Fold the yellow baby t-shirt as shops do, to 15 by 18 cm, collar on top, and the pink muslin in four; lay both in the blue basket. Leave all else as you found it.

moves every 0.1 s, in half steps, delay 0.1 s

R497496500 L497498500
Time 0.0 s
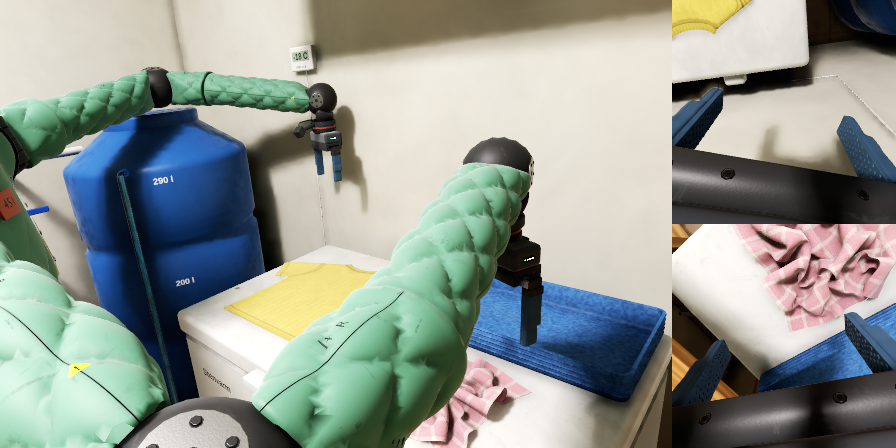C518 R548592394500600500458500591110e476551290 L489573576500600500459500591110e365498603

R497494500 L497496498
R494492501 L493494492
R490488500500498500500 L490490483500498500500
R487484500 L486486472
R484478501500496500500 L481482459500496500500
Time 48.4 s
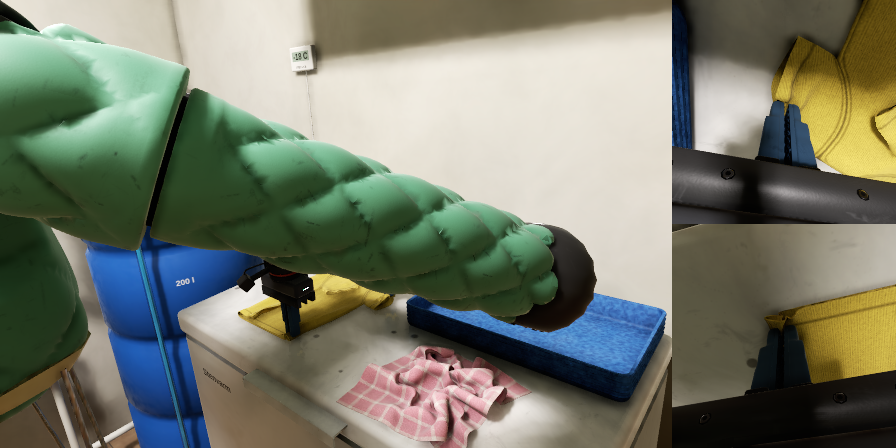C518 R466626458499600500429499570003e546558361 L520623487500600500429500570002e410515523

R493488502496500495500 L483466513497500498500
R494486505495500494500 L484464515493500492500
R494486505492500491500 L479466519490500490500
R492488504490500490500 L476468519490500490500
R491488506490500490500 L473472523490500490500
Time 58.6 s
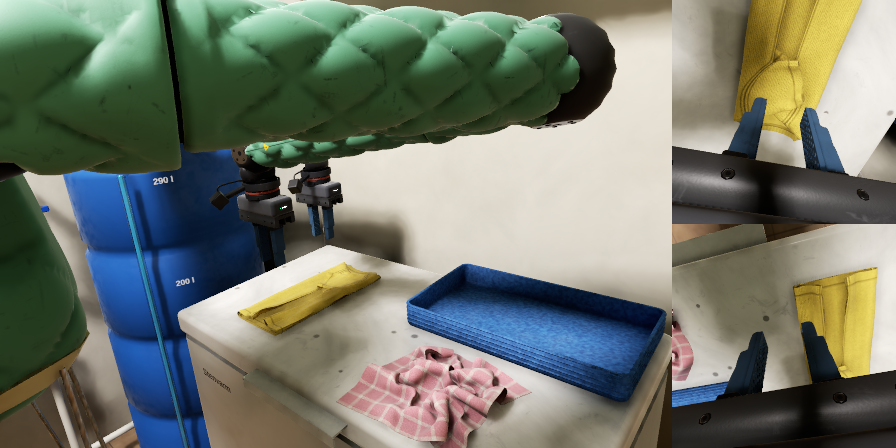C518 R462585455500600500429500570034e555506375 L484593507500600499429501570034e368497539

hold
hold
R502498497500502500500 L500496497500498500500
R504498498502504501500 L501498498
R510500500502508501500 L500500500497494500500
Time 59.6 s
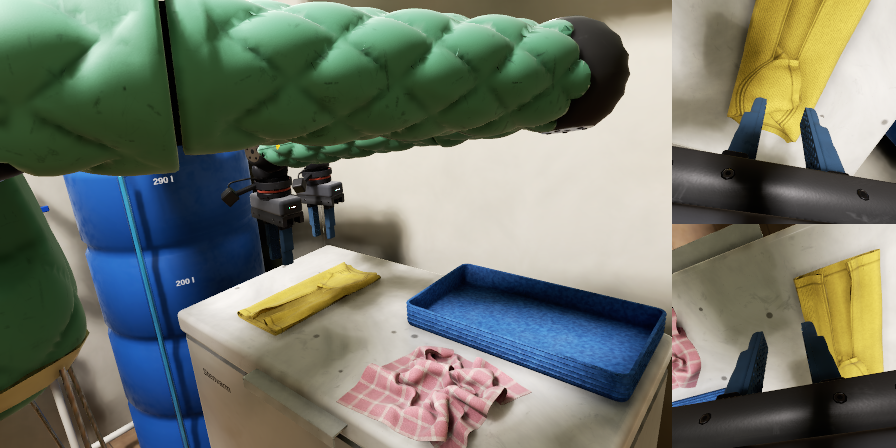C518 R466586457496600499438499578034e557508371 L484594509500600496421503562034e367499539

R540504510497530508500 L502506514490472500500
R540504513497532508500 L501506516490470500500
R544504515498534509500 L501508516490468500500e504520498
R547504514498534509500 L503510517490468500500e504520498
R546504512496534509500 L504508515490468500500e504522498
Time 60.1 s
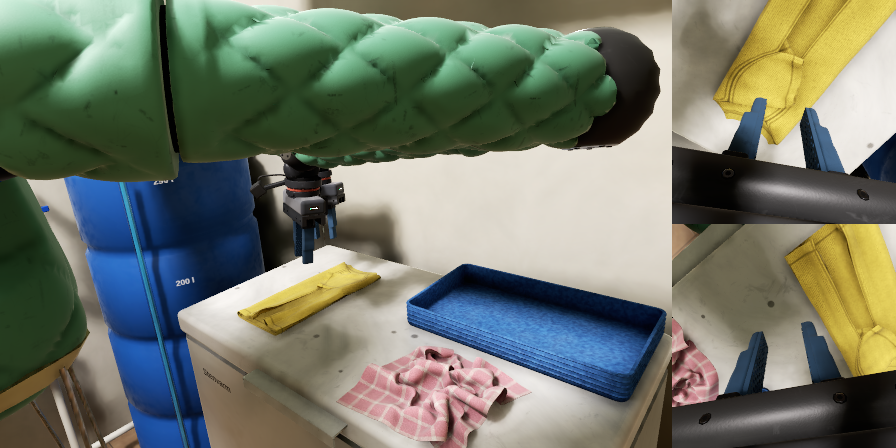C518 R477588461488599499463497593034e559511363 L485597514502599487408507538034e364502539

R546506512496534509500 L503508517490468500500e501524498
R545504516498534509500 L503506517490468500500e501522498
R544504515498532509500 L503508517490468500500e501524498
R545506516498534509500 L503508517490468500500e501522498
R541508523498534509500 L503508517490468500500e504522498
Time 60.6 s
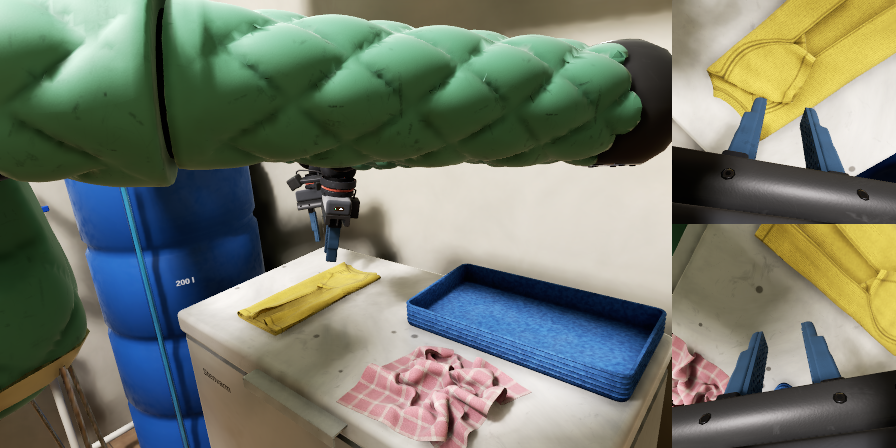C518 R490590466479598500495499600034e561514356 L486600519507597479401509507034e361506540

R533514539501534508500 L504506518490468500500e507522498
R528522556504534508500 L503508520490468500500e500522497
R525526563506534509500 L501508518488468499500e500524497
R525526563506534509500 L501510518488468499500
R525526561507534508500 L504508518490468500500
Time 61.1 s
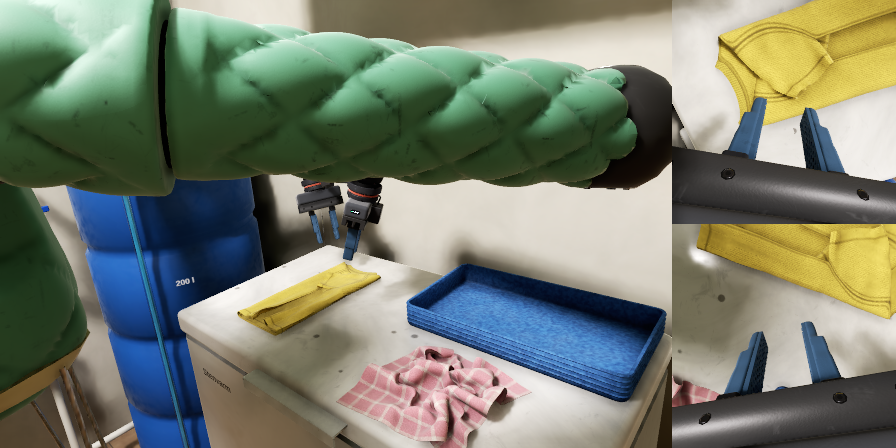C518 R499595479472595509527499596034e560520357 L487603525515595472403508475034e357510540

R525524563507534508500 L504506518490466500500
R526526562506534509500e483530537 L503506517490468500500
R526524562506534509500 L504508518490468500500
R526524562507534508500 L504508518490468500500
R525526561507532508500 L504508518491470498500
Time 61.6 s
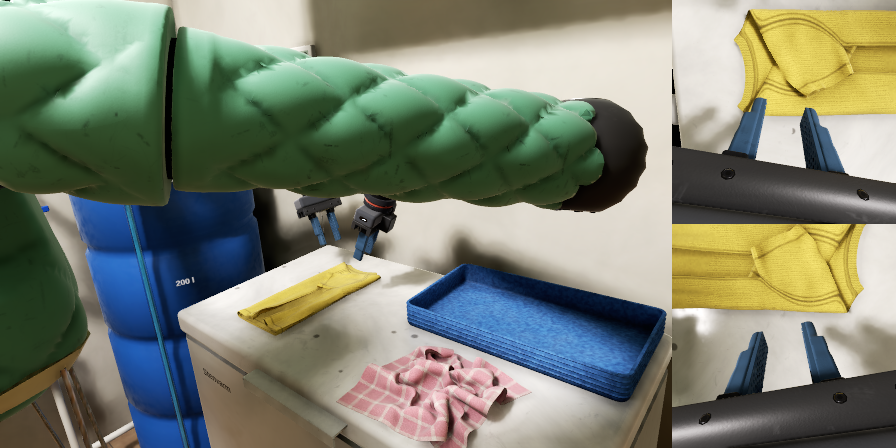C518 R507603497469592523557499582034e556527363 L488606531524592468416504446034e354514540

R518530550505526506500 L508520513493476500500e521520495
R509536539502518504500 L512532507496484499500
R504544525502510501500 L516538499
R495548516 L515544496
R496540509 L514538495
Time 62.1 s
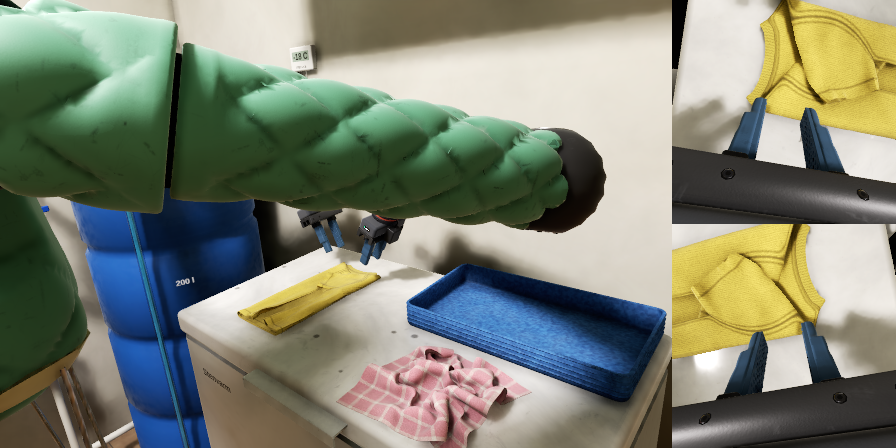C518 R511613510470590532573500569034e551535371 L490614534531590468427500431034e355518539

R495530506 L510528497
R496518505 L505518496
R496508502 L504508495
R498502499 L501502496
hold
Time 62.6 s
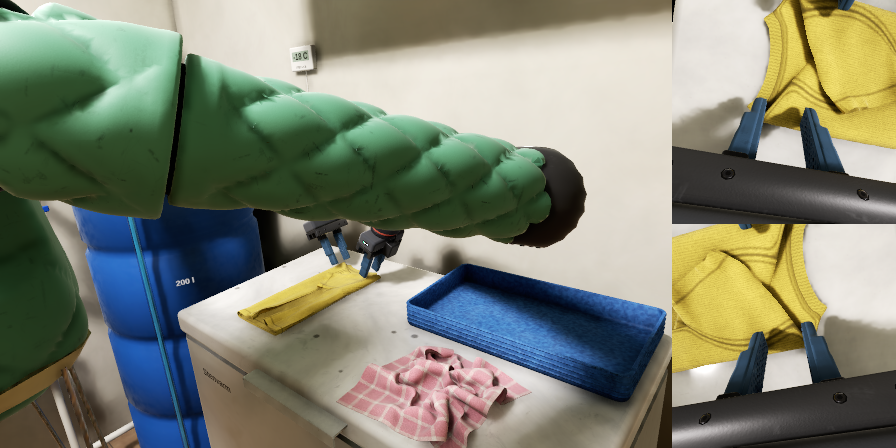C518 R510621513470590532573500568034e549539374 L493622534531590468427500431034e359522538

hold
hold
R500502497 L500500497
R500508497 L501506496
R500514497 L501512496
R498516499 L501512496500500500497
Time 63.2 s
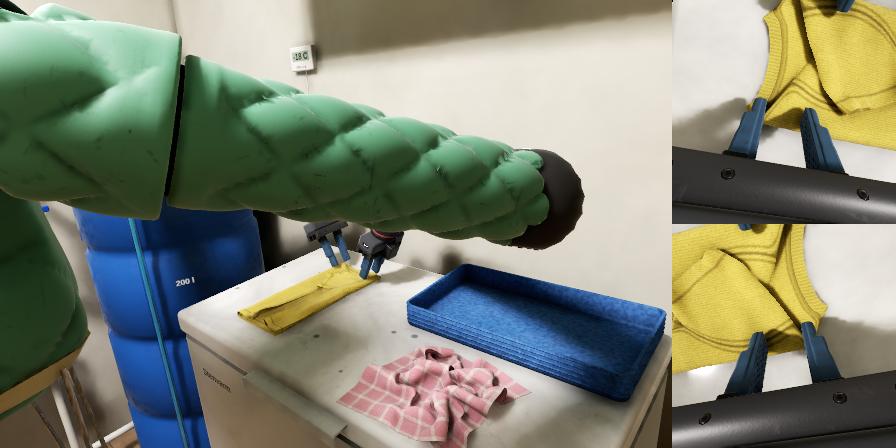C518 R510623513470590532573500568034e548540374 L493623534531590468427500431034e359523538

R497512498500500500497 L501510496500500500508
R498504499500500500508 L501506496
R498500499 L500502497
R498500499 L500502497
R498500499 L501502496
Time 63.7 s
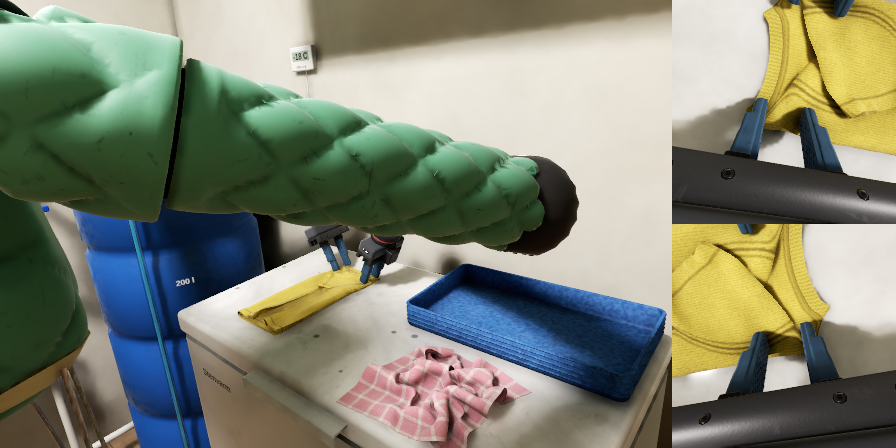C518 R509626513470590532573500568032e547542374 L493626533531590468427500431032e360525537

hold
R498502499
L500502497
hold
L501502496
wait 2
R500502497501500498496 L499502494502500501496
R498502496
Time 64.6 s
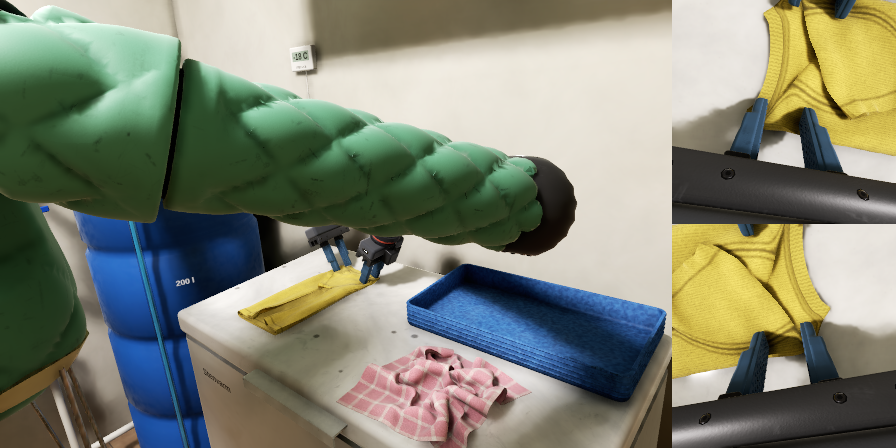C518 R509626513470590532573500568032e547542375 L494626533531590468427500431032e361525537

R496502495 L498502493
R495502494500500500496 L496502492
R495502494 L493504492500500500496
R495502494500500500496 L493504492
R493502492 L494502491500500500496
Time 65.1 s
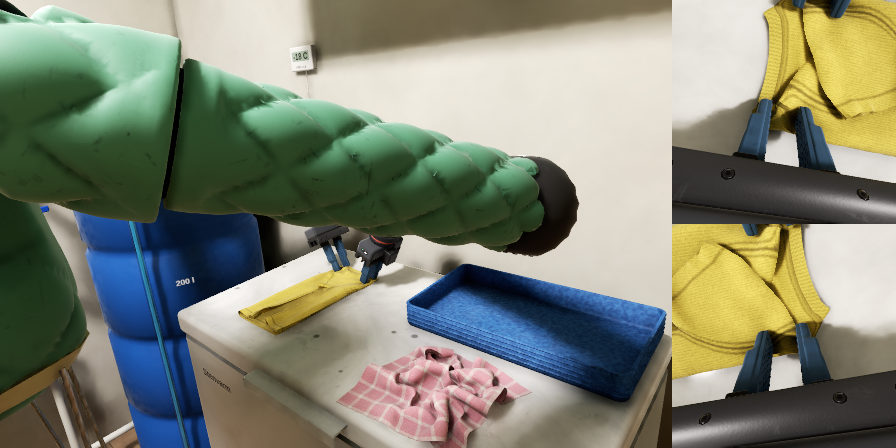C518 R509626512470590532573500568024e547542374 L493626533530590468427500431024e360525537

R493502492500500500496 L494504491
R495502494 L495504494500500500496
R495502494500500500496 L493502492
R493502492 L494504491502500501496
R495504494500500500497 L496504492
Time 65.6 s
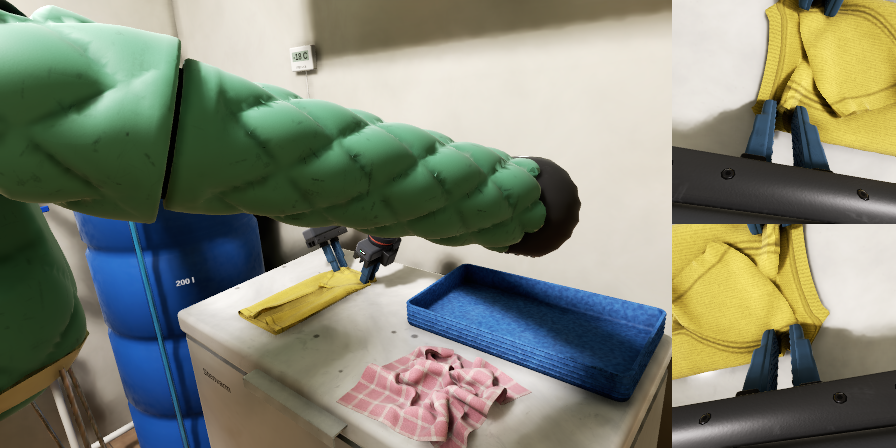C518 R508626511470590532573500568013e548542373 L492626532531590468427500431016e359525537

L498504493500500500497
R499502494500500500497
L498502496499500502497
R500504497500500500497
L498504496502500501497
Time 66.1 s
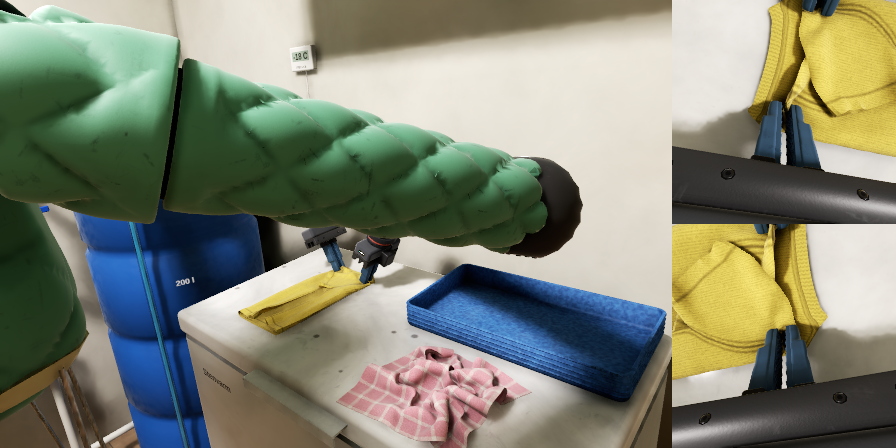C518 R507626511470590532573499569006e548542373 L491626531530590468427500431007e358525537

hold
hold
hold
R499502494500500500506
L501504496500500500506
R500504497
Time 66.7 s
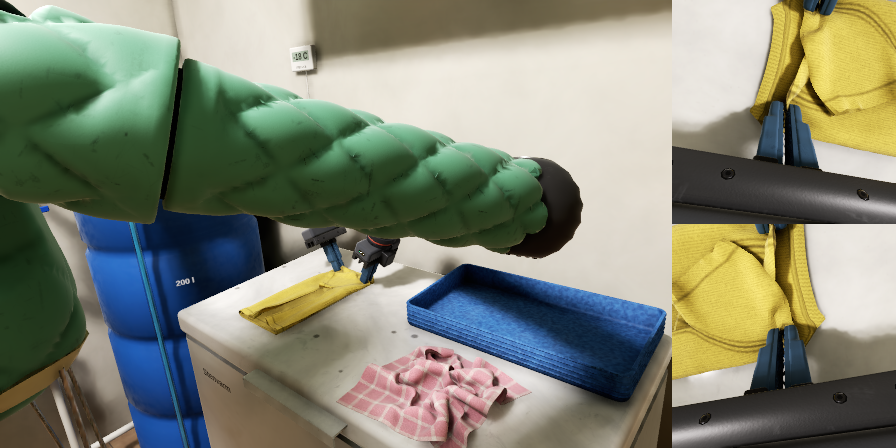C518 R507626511470590533573499569005e548542373 L491626531530590468427500431004e359525537

L498504496
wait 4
R498502496 L498502496
R498500496 L498500496
R498498496 L498498493
R498492493 L496492492
R494488491 L493486492
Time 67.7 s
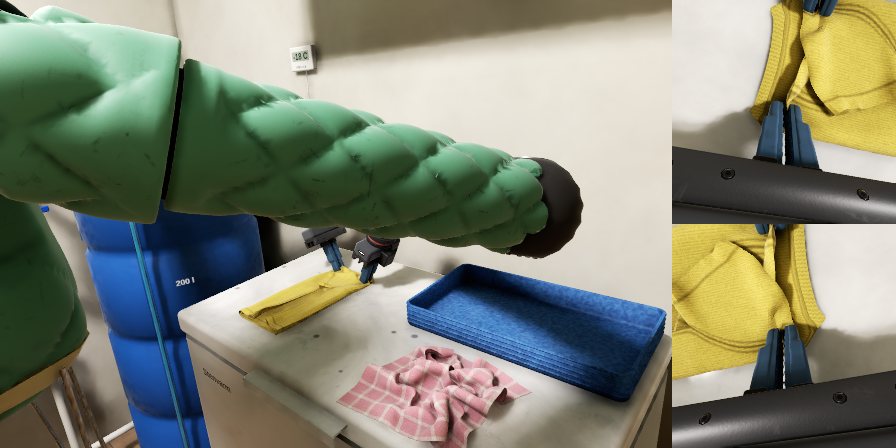C518 R507626511470590532573499569005e548542373 L491626531530590468427500431005e358525537

R493482490 L491482488
R491478488 L490476487
R491476488 L488474489
R487474488 L487470488
R486472485 L485470484
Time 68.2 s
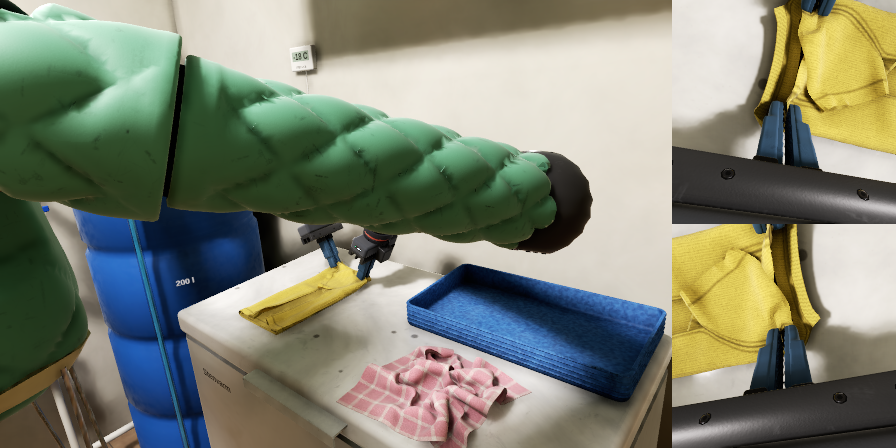C518 R505622509470590533573499569005e550540371 L489622529530590468427500431004e355522538

R483472483501502498500 L483468480503498500500
R480470480504502495500 L478468479505496496500
R479470477505502494500 L475466477505496494500
R478470476506504495500 L475466474505496494500
R475474477506504495500 L473470473506494495500e483484503
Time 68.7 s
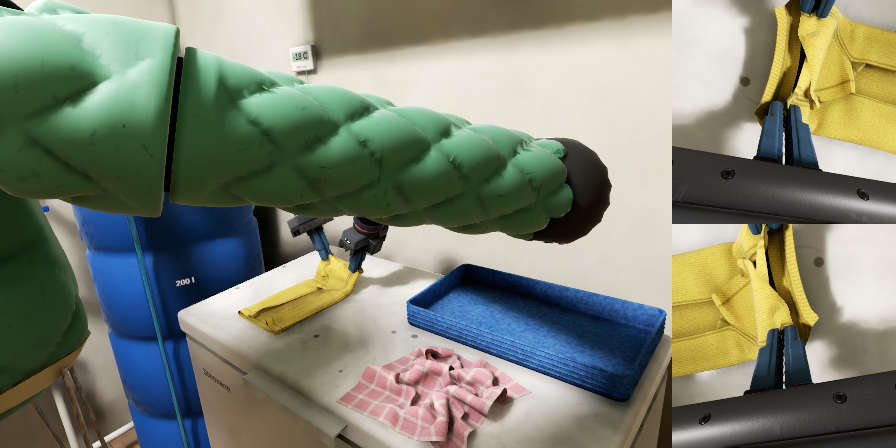C518 R500614505473590535574495568005e552536367 L484614524534590471429504430004e347517539

R475476474505502494500 L471474471506494495500
R473478473505502494500 L471476471506496495500
R472480474506504495500 L470480470506496495500
R472482474506504495500 L470480470506494495500
R471484471505504494500 L468482469505494494500
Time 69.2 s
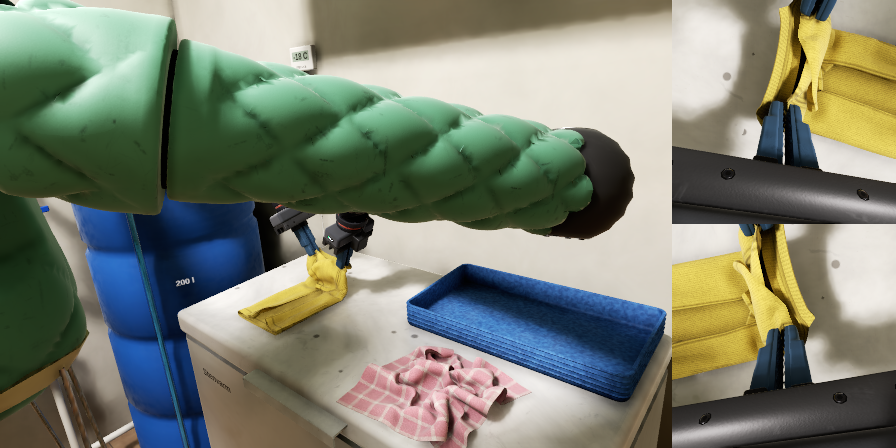C518 R493609498479589541575488565005e555534362 L476607517540589478433512427004e336512540

R471488471505504494500e501502496 L468486469505496494500
R471492471506504495500e501502496 L467492468506496495500
R471494471508504493500 L467494468508496493500
R471496471506502492500 L467496468506494495500
R471500471505502494500 L467498468506494495500e480502497
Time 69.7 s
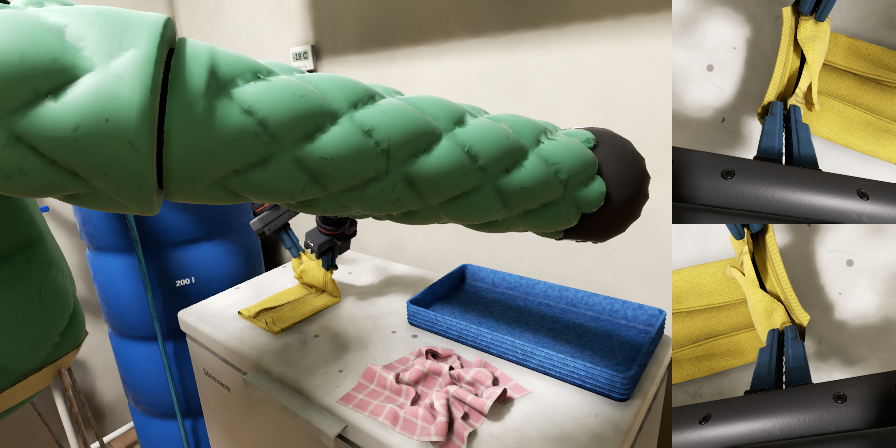C518 R485606491486587547577479561004e556534359 L467605509546588486437521425004e326511539

R471502471505504494500 L468502469506496495500
R471504471506504495500 L470506470506496495500
R473506473506504495500 L470508470505494494500
R475510474505504494500 L470510470506494492500
R473512475505504494500 L471514471508496493500
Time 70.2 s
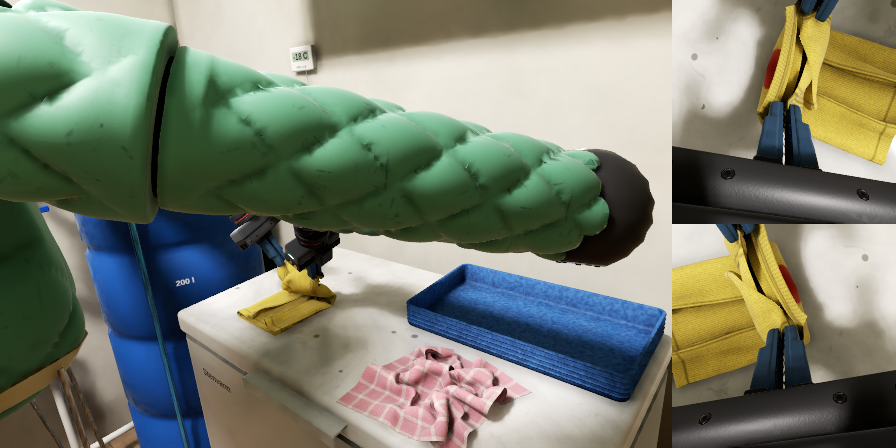C518 R478607484493585552577472557004e555539355 L459606501551586493442528423004e317514537

R475514477506504492500 L473516473506496495500
R478516476508504493500e491524498 L473518475506494495500
R479516477506504495500 L473520475506494495500
R480518480505502494500 L478520476506496495500
R481520481505502494500 L480520480506496495500e492522494
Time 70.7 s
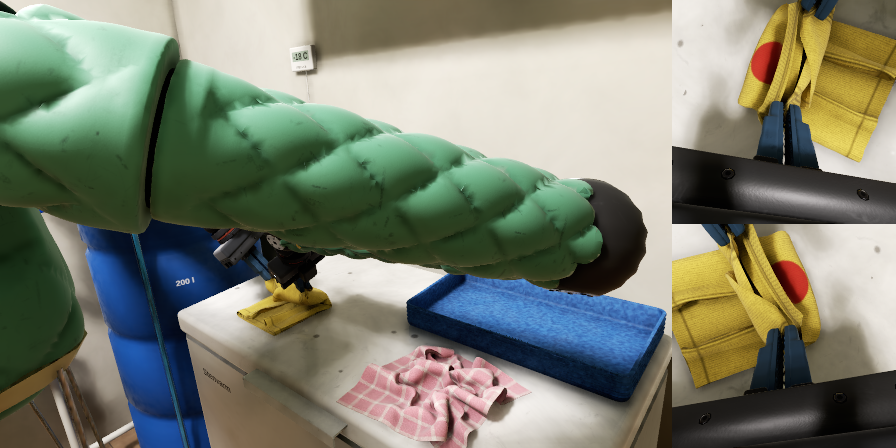C518 R471612478500582557577464552004e553546354 L451611494556583500448536423004e310521534

R486518482505504494500 L483518483505494494500e494518495
R488516486505504496500 L486516485505496494500e495522494
R491512488505502496500 L488516489505498496500
R493510490502502497500 L490514490
R493510490 L492512491
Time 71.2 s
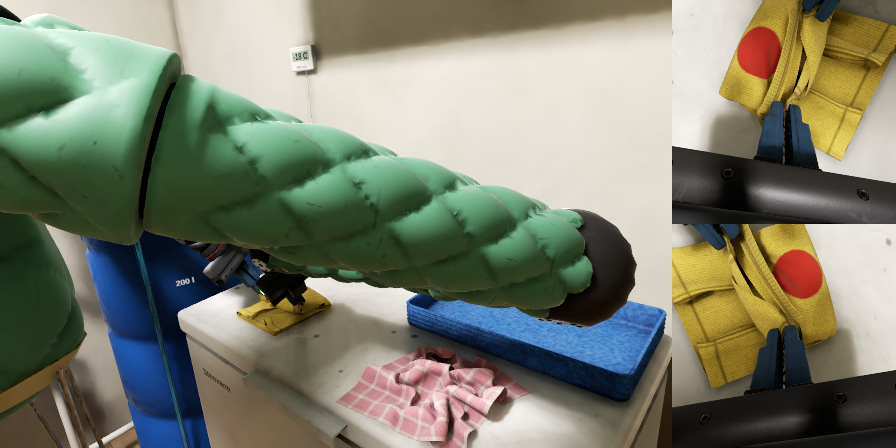C518 R467617475505580560577458549004e551553352 L447617490560580506452542423004e306526532

R495508494 L493508492
R498506493 L495506494
hold
R498500496 L498500496
hold
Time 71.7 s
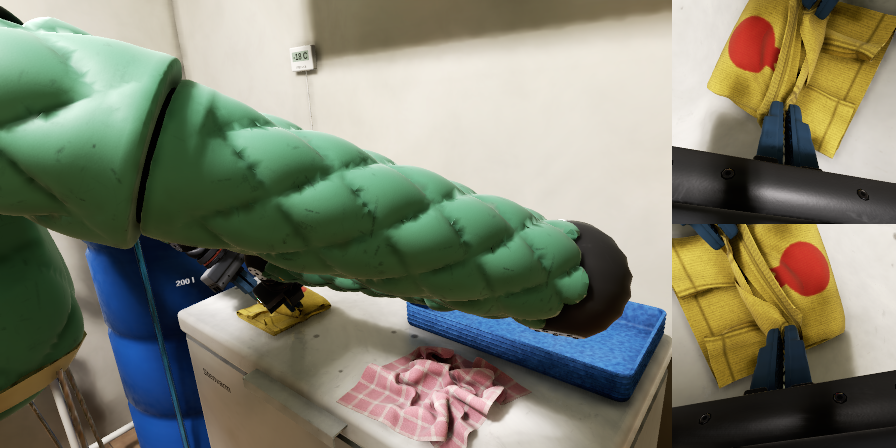C518 R466619474506580560577458548004e550555352 L446620489560580506452542423004e306528531

hold
L500498497
hold
R501498496
R498496493 L496496495
R493496490 L493496490
R491496488 L491496488
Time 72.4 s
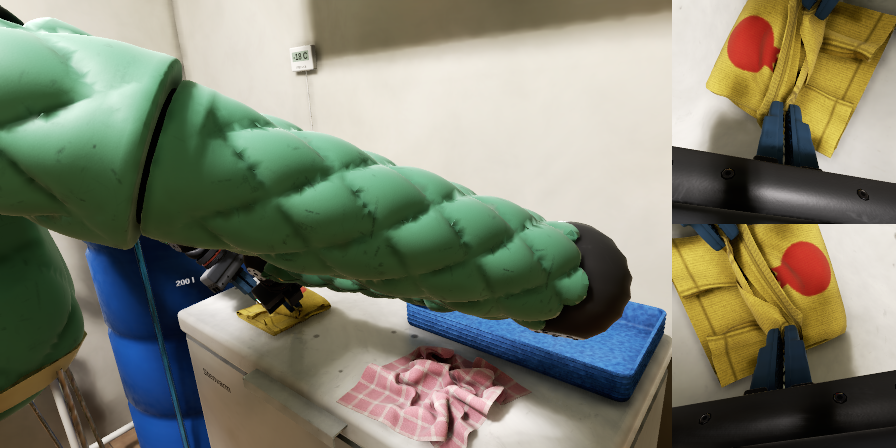C518 R465619473505580560577458549004e550555352 L445620488560580506452542423004e305528531

R493496490500500500510 L492494491500498500510
R499494494500500500509 L496494495500498500508
R504494498500500500517 L500494500500500500517
R507496500 L503494502
R506496502500500500514 L503494502500500500512
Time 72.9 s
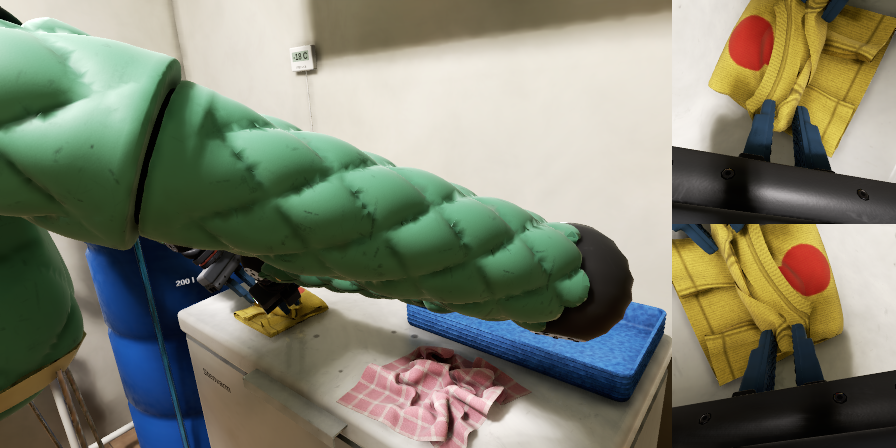C518 R465619472505580560577458549021e550555351 L444619488560580506453542422021e304528531

R504494501 L503494502
R503494500 L503494502
hold
R501494498
R498488493 L495490494
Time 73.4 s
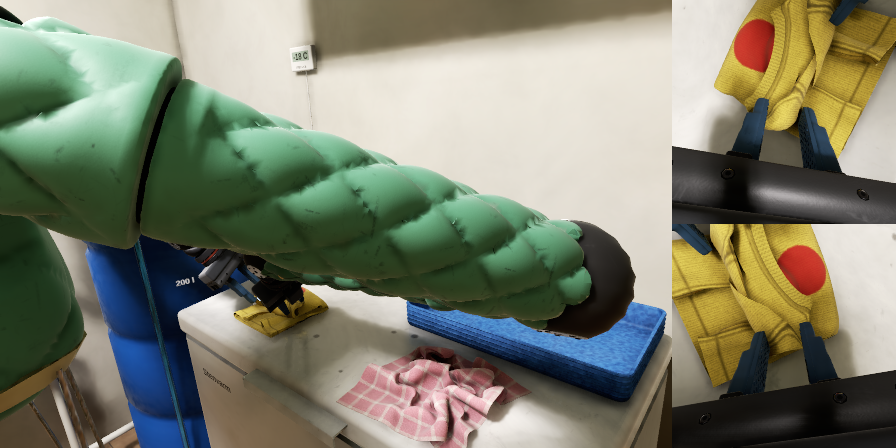C518 R466618473505580560577458549031e550555351 L445618489560580506453542422030e304528531

R492480487e504488505 L488480489
R485470479499500502500 L482470484
R485460474498498503500 L480462483498502503500e495472504
R493460480491494508500 L488466489493506510500e506460512
R502464487485490514500 L501474498487510515500e521458515
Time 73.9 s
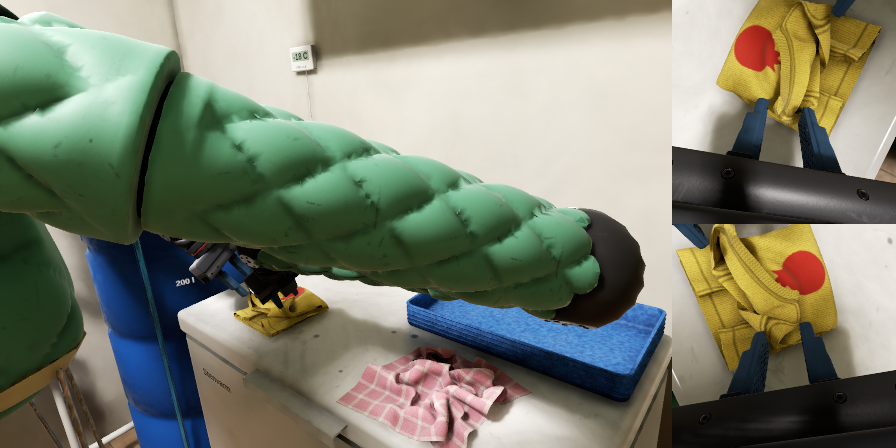C518 R463611468503581559577460550031e552552350 L441612486559581505451540422030e301524531

R508468493483488517500 L508478503483512517500
R507470490484488518500 L506478505483512517500
R506468489484488518500 L505476504483512517500
R503468490485488517500 L503478502485510517500
R502474491489492512500 L503480500489508512500
